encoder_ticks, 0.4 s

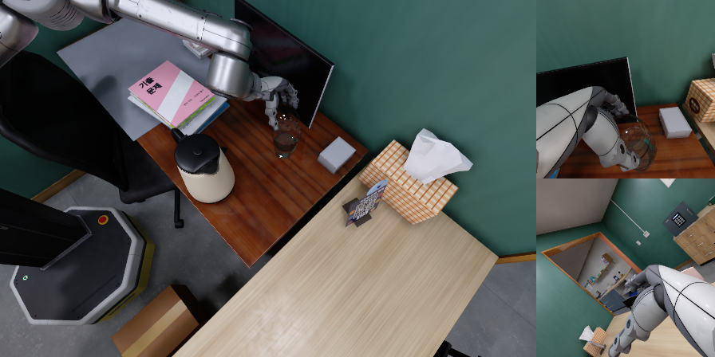R joints 41 30 -14 89 -85 41 -141, 680 -31 376, -8 99 -5, 99 9 11, 104, tips 9 -10 133, 25 112 135, 7 113 135, -11 113 131. L joints 24 110 -58 64 -95 43 -82, 412 913 201, 38 11 -92, 29 -96 0, 75, tips 11 -5 134, 25 -93 135, 7 -100 136, -11 -99 131. Torso joints 631. Camera 696 566 780, -28 28 -92, 69 72 1
2513,2387,1887,3063,1075,2509,448,104,9,-10,133,25,112,135,7,113,135,-11,113,131,2325,3299,1384,2773,964,2541,1117,75,11,-5,134,25,-93,135,7,-100,136,-11,-99,131,631

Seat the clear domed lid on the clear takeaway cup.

2512,2387,1887,3064,1075,2509,449,104,9,-10,133,25,112,135,7,113,135,-11,113,131,2322,3298,1381,2771,964,2536,1118,60,8,-14,134,25,-88,136,7,-96,136,-11,-98,131,631
